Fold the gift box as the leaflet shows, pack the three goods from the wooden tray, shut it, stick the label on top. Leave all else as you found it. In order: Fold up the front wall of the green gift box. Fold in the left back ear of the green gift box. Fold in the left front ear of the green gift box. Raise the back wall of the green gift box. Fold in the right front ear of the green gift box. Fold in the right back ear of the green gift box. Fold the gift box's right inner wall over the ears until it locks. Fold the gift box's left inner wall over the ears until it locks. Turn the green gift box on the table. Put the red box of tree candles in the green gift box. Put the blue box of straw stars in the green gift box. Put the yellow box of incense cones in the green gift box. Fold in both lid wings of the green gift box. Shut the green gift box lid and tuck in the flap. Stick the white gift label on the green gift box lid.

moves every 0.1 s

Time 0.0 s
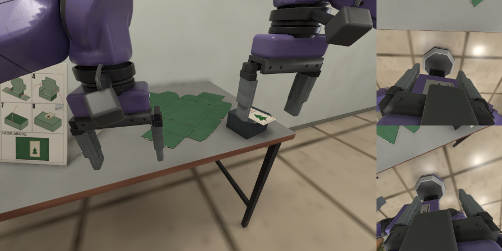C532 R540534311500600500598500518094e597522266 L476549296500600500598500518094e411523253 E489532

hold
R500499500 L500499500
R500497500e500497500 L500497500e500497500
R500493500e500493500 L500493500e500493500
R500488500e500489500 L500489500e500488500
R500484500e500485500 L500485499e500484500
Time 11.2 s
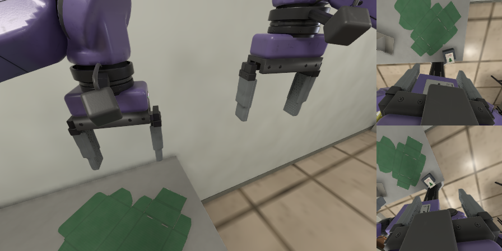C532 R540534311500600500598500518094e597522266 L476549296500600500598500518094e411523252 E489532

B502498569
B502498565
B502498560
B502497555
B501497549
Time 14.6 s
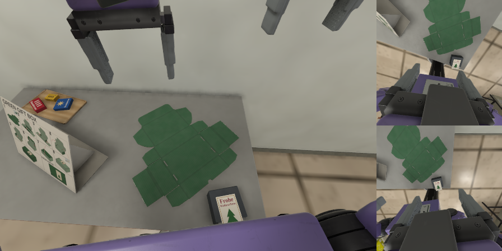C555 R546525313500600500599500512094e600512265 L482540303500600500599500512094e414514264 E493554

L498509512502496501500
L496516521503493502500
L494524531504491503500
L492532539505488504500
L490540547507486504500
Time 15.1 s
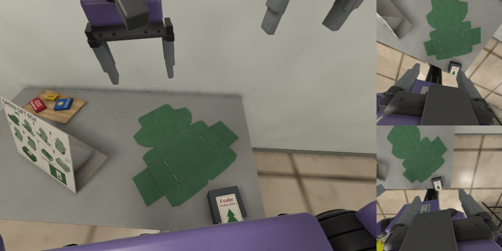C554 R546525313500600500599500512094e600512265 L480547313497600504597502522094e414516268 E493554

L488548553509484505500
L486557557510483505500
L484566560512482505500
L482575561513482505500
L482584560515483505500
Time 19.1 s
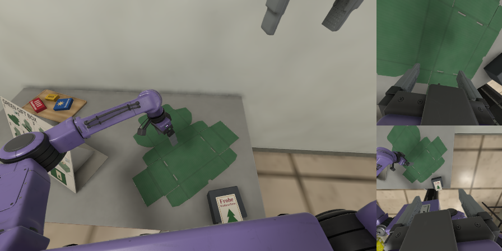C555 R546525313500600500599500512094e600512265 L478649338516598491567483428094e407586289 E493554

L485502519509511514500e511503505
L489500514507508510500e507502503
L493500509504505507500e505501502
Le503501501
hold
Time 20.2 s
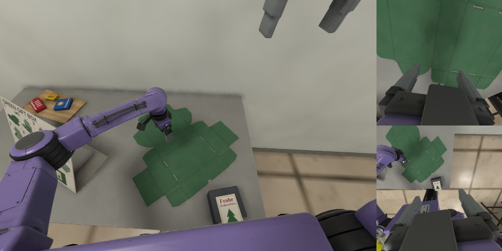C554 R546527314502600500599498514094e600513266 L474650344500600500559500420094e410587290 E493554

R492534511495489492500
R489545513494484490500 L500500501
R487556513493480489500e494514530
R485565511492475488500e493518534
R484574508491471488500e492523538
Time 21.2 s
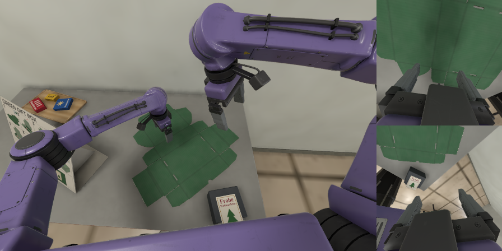C555 R532586316535593494549487586094e594533295 L474650344500600499559500420094e410587290 E493554

R477578469489454503500e494553531
R476572463490454507500e494556526
R475564458490455510500e496557521
R474555455491457513500
R475545454492461514500
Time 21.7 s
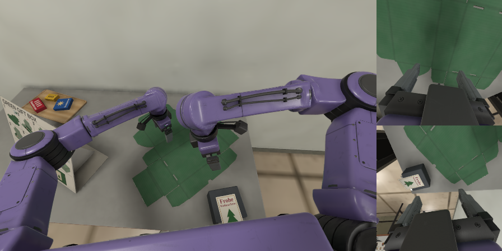C555 R522615299526597502485502599094e591557306 L474650344500600499559500420094e410587290 E493554

R476535455493465515500
R478526458494470515500
R481518463495474514500
R485512469496479512500
R488508476498485510500
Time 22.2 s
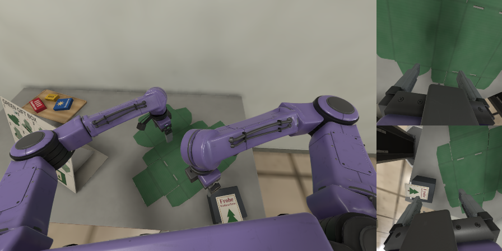C555 R513624283505600501446502584094e590574308 L474650345500600499559500420094e410587290 E493554

R492505484498491507500
R496502491499495504500
hold
hold
hold
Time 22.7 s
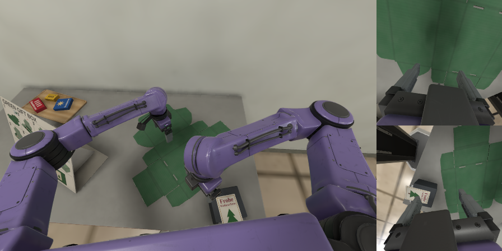C555 R512625280500600500440500580094e590578307 L474650345500600499559500420094e410587290 E493554

R500519500500500500460e502517497 L500523499501500500460
R500538500500500500460e503532493 L501546497501500500460
R500552499500500500460e505542489 L501565496501500500460
R501555499500501500460e506542485 L502564497500500500482
R501555498500500500461e506540483 L501546497
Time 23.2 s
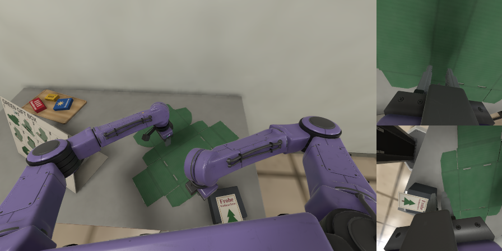C555 R512643280500600500441501581000e592590304 L474670343500600500560500420036e413596288 E493554

R501555498e507539481
R501555498501500501500e506535480
R500556498e505531481
R500556498e504528481
R501552499e502525482
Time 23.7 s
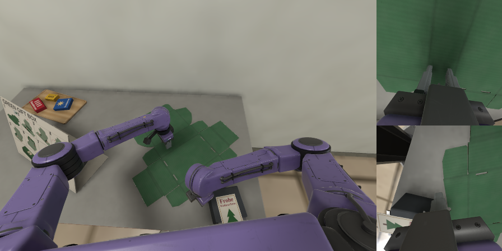C555 R512667279500600500441500580000e594605296 L474673343500600500559500420036e414598288 E493554

R501536499
R501519499 L500500500
hold
hold
hold
L500505500
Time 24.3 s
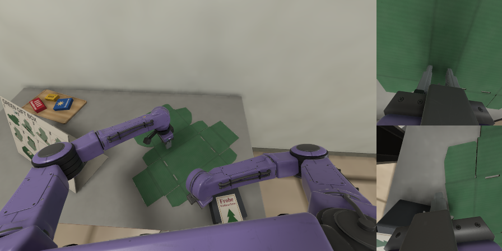C555 R512674279500600500441500580000e594609293 L474673343500600500559500420036e414598288 E493554

R500500500 L500510500
L500513499
L500513498
L501512498
L501513497
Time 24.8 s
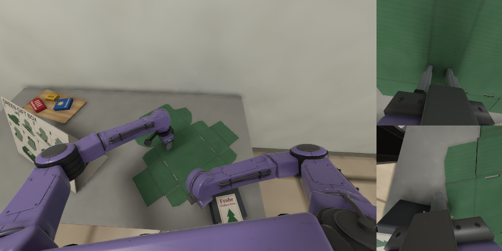C554 R512674279500600500441499580000e594609293 L474677344500600500560500420036e415599288 E493554

L501514497500500500500
hold
hold
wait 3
R500500503
hold
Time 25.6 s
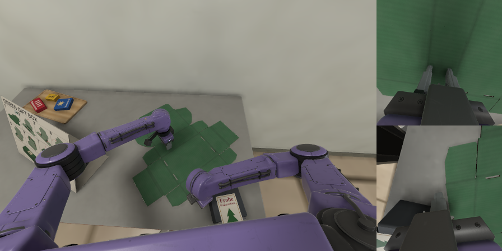C554 R512674279500600501441499580000e594609294 L474677344500600501560500420036e415599289 E493554

hold
hold
R499507504
R498513506499500499500
R496512507
R495507509
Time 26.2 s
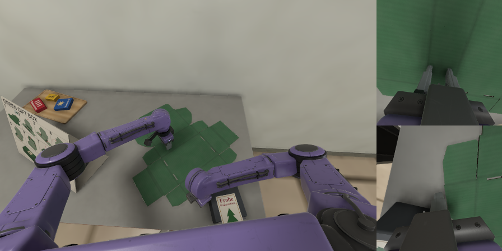C554 R511677281500600500441500581000e593610294 L474677344500600501560500420036e415599289 E493554

R495502508
R496500508
R496499506
R496496507e499501500
R496491507
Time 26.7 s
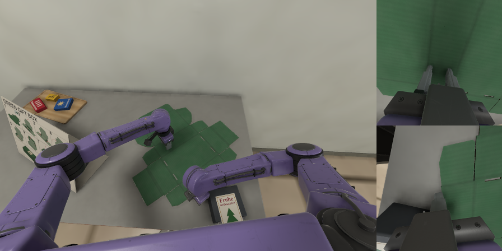C554 R510677282501600499441502580000e591610295 L474677344500600501560501420036e415599289 E493554

R495486508
R494482510
R492479513
R490477517503500502500e497491508 L501514497
R487476521504500503500e496491508
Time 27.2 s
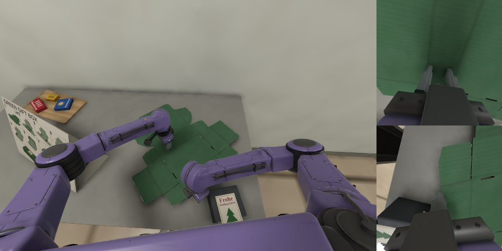C554 R509670283502600498440503580000e590607298 L474677345500600501559501420035e415599289 E493554

R483477526505500504500e494492508
R480479531505500504500e491491509
R479484533505500504500e489493508
R479490533505500503500e488496507
R478498533505500503500e487500506
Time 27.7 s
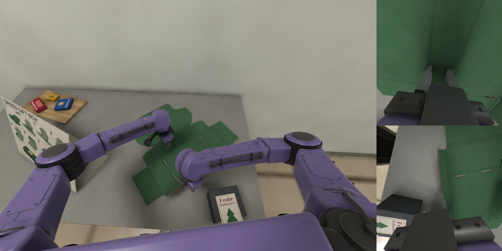C554 R502660293497600503440496580000e587603302 L474677345500600501559501419035e415599289 E493554

R479504533504500502500e486503504
R480508530503500502500
R483508526
R487508519
R492505513
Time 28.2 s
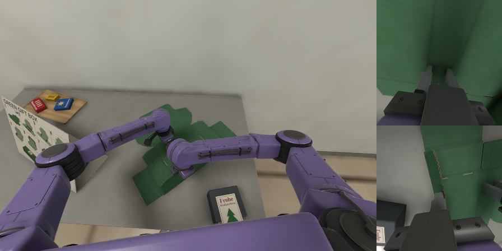C554 R495662303496600506440492580000e581604303 L474677344500600501559501419035e415599289 E493554

R500493504
R509481498500500501540e510492501
R524478501499500500540e524488498
R539484509498500499540e536487493
R552491517497501497516e546486487
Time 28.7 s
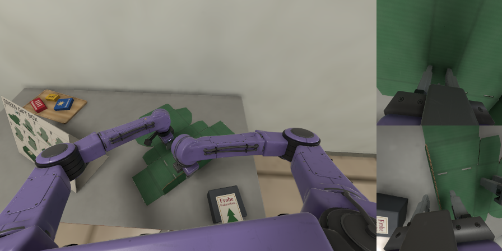C554 R501656304495600506440493580052e587601303 L474677344500600501559501420035e416599289 E493554

R558496521496500497500e549486482
R560498522496500496500e549485478
R558499522496500497500e544484477
R541499516e529489483
R521500509498500498500
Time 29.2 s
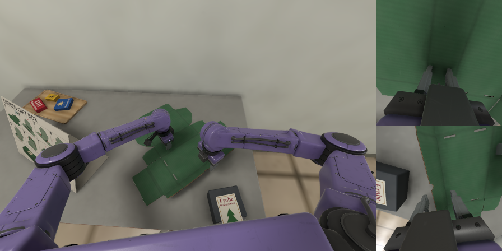C554 R524655312499600501441499580056e606595294 L474677344500600501559501420035e415599289 E493554

R506501504499500499500
hold
hold
R501519500
R501538499
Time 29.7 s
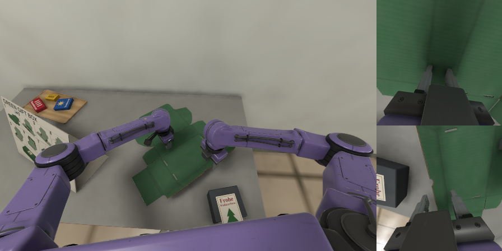C554 R526656312500600500441500580056e607595293 L474676344500600501559501420035e415599289 E493554

R501553498e496523491
R500552499500501500500e495523491
R496533505e492516497
R492511512e490507504
R489497515
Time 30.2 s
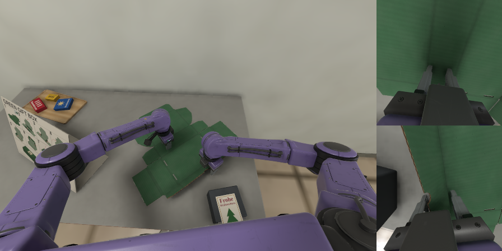C554 R525672313500600500441500581056e604602292 L474677344500600501559501420035e415599289 E493554

R490494514
R494496509
R497498506
hold
hold
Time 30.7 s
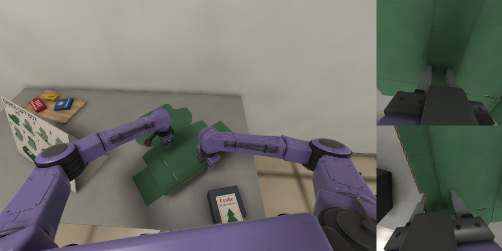C554 R523670316500600500441500581056e602602294 L474677344500600501559501420035e415599289 E493554

R500501502500500500460
R500501502500500500460
R500501501499500500460
R500501501499500500480
hold
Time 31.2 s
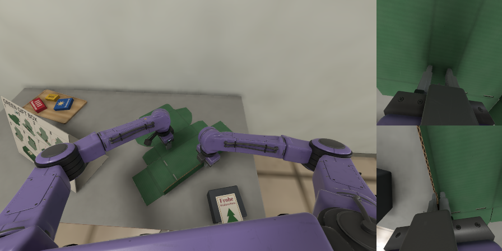C554 R523670316500600500441500581007e602602294 L474677344500600501559500420035e415599289 E493554

hold
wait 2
R501500501
R501491501
R500479502
R498466505e501486507
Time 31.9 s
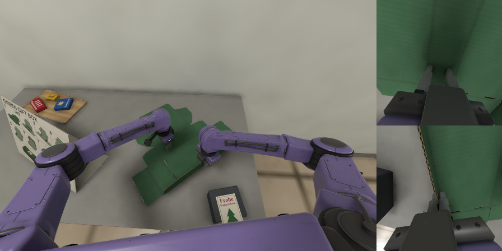C554 R523667316500600500441500581007e603600294 L475677344500600501559500419035e415599289 E493554

R495457509e498483510
R490451516e492480515
R485448522e486477519
R481449529e481477521
R477453534e475477522
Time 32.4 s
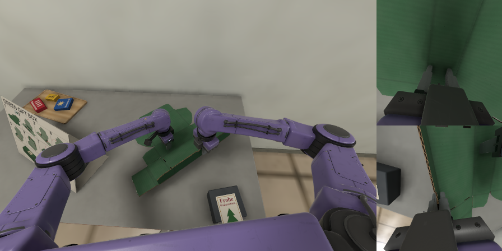C554 R518647323501600499441501581007e598592301 L474677344500600501559500420035e415599289 E493554

R473459539e469480522
R471466542e466483520
R475476536e471488515
R484487523e482494508
R501502500e504502498
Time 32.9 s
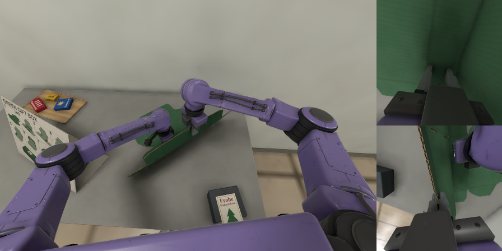C554 R508634337501600499441501581007e586585309 L475677344501600501560500420035e416599289 E493554

R516514480e523509489
R526526467
R528535464 L500510496
R526543466 L499492494502500498500e486499494
R523547470 L497471491504501495500e473492491
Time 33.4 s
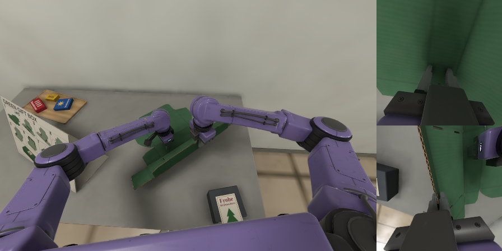C554 R516644325500600500441500581007e597590302 L474676343501600501560500420036e414599288 E493554

R515535479 L494459493506505492500
R509519486500501500500 L491459496507509491500
R514512489500508500500 L488474498507514491500
R525515486500516500500e522503482 L485488501506518491464
R533520483499521500500e529503475 L484496504506520490500
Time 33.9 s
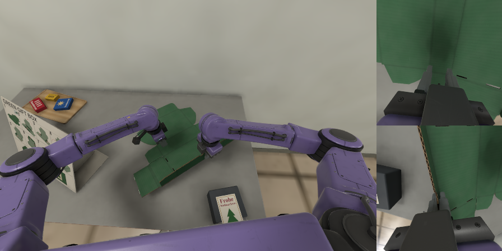C554 R524654318500600500448500585007e605594295 L471663341514599509547501412021e401595282 E493554

R535521482499523499500e529502474 L485500505506519490500
R532521483499520499500 L486506506506516491500
R526521485499517500500 L487515507506512492500
R517521489499511500500 L488526509505507493500e496516487
R509522493 L490531511504503493500e501518490
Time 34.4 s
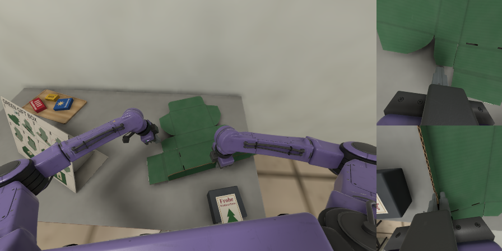C554 R536663311500600500474500597007e615594285 L465667344529595513527504404000e394599275 E493554

R504522496 L493525508
R501521496
R501515497 L499504501
hold
hold
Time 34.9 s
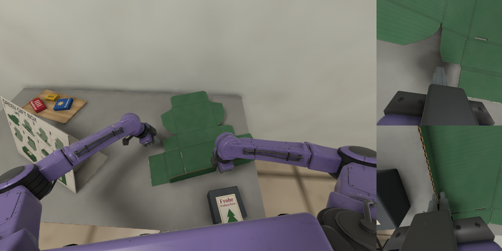C554 R537670309500600500475500597007e615596284 L463673346533593514526505404000e395602273 E493554

hold
R500502500
L501501501
L507505503
L513508505
L516508505
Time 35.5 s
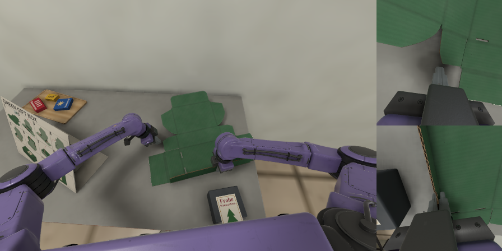C554 R537670309500600500475500597007e615596284 L465675346533593514526505404000e397603275 E493554

L513503504
L509495500501500499500
L508487497502499498500e496499497
L511478494505499496500e489498492
L517472493508498493500e486498489
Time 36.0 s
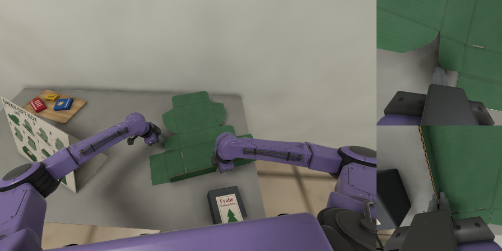C554 R537670309500600499476501597007e615596284 L469672347534592517528507404000e397603275 E493554

R499502500500499500500 L526469494510497491500e488499490
L534470495510496490500e494501493
L540475496509496495500e505502503
L543481497506497500500e516502513
L546491502503498505500e528502523
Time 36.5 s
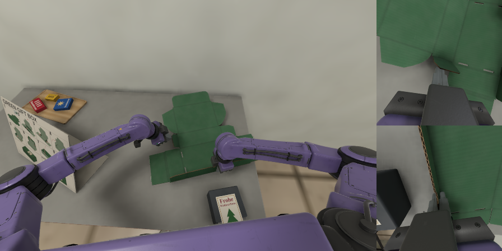C554 R537670309500600499476501597007e615596284 L482660344541586531533517407000e396603274 E493554

L546499508500499507500e540503529
L542511514498500509500e547504530
L535521518497500510500e550504526
L526528518498500510500e547505520
L517530516498500509500e540505514
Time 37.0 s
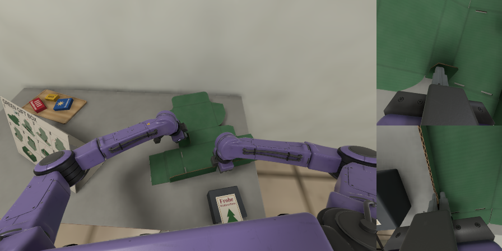C554 R537670309500600499476501597007e615596284 L499665350529591529532519407000e415604286 E493554

L509526512499500507500e529505508
L503521508499500505500
L500513505
hold
L499504501
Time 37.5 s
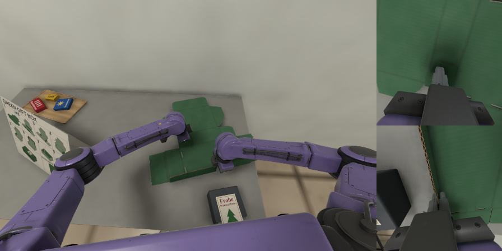C554 R537670309500600500476500597007e615596284 L501673353523593528530520407000e424605288 E493554

L500499499
L501483487499500500500
L502465473497501499500e480490499
L501457459496501498500e472489496
L500461450496502496500e468492492
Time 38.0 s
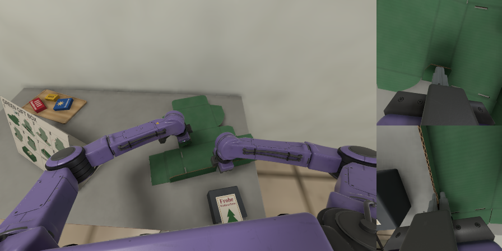C554 R537670309500600499476501597007e615596284 L502664346524594526530518406000e418603287 E493554

L497474442495502494500e464496486
L494484436494503491500e461501479
L488492433494503490500e457504471
L482496433494503489500e454504464
L476499435495503489500e451502457
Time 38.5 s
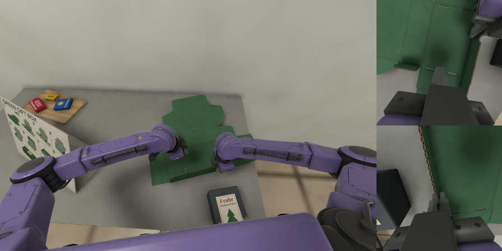C554 R537670309500600499476501597007e615596284 L498656319536592518528508404000e401603278 E493554

L472501437495504489500e451498451
L469502438496504489500e451493445
L470503440496504490500e456489444
L479509450e470493456
L491517464497501498500
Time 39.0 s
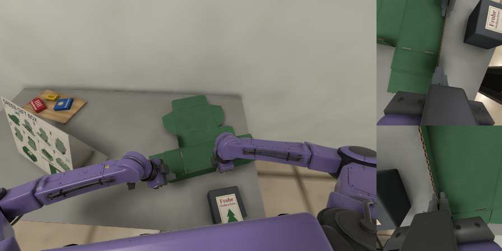C554 R537670309500600500476500597007e615596284 L486658294550586512524499403000e382601256 E493554

L506526488498500505500
L515531508499499509500
L511524524500499509500
L502513531500499507500e517507520
L497503536500499505500e513501518
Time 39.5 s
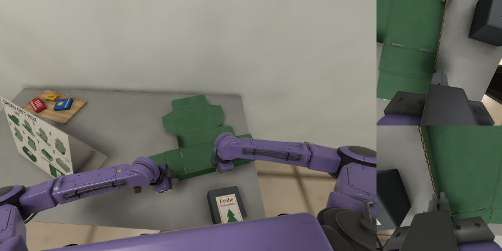C555 R537670309500600499476501597007e614596284 L489668295542590511524500403000e388606261 E493554

L500500537499499504500e515501520
L510500537499500505500e522502526
L519499535499500505500
L527499528499500505500
L532499520499499505500
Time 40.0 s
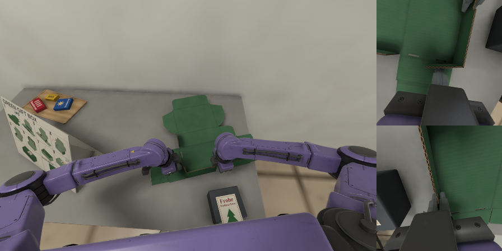C554 R537670309500600500476500597007e615596284 L494668310535593509525500403000e398607273 E493554

L535499509499500504500e536505524
L536500501499500504500e535506520
L534500493499500504500e531506516
L530500487500500504500e527504513
L523500484500500503500e520503508
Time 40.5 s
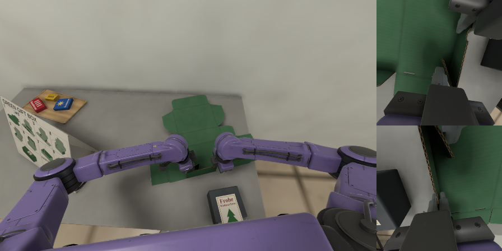C554 R537670309500600500476500597007e615596284 L508668311529596507525500403000e412608282 E493554

L516499485500500502500e514502505
L508500490
L504500494
hold
L501497500499500500500
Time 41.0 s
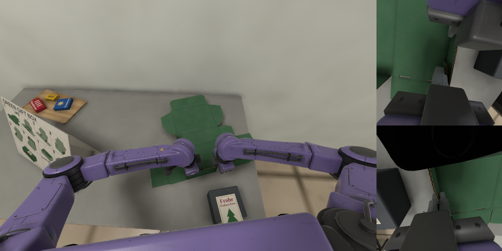C554 R537670309500600500474500597007e615596284 L511667307527596508525501403000e416609283 E493554

L496484512498500503500
L488468527498500507540e504477516
L479461542498500510540e504470519
L473464548497500511540e504469517
L467473552497500511540e505472515
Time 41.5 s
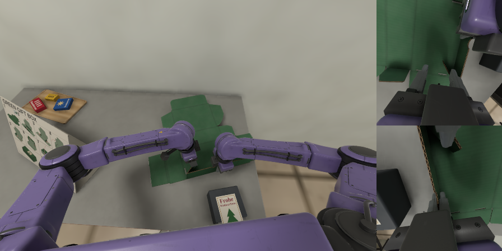C554 R537670309500600499475501597007e615596284 L506656319517598505525501403059e417600289 E493554

L463482553496500512535e506476512
L462492552497500511500e508483510
L464501548497500510500e511489508
L473518536498500508500e511501503
L483531523e511511499
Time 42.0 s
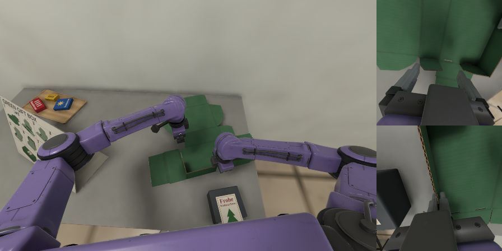C554 R537670309500600499475501597007e615596284 L491653340502600500525500403094e421593293 E493554

L492530511
hold
hold
hold
hold
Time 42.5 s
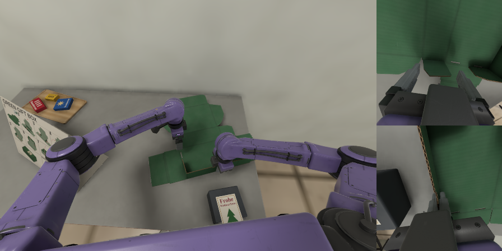C554 R537670309500600499475501597007e615596284 L489661342500600500525500403094e423596292 E493554

L501504500500500500490
L502506498
L504502492
L505494485
L506489480
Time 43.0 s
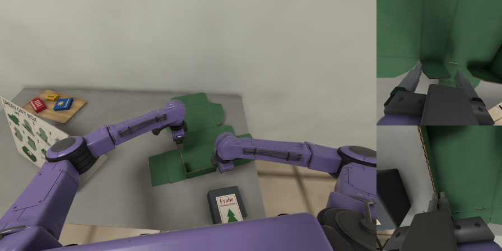C554 R537670309500600499475501597007e615596284 L490661340500600500525500403084e422596292 E493554

L506489478e492497499
L507491477e493499498
L506494476e494500498
L507497475e494500498
L507500475499500500500e495501498
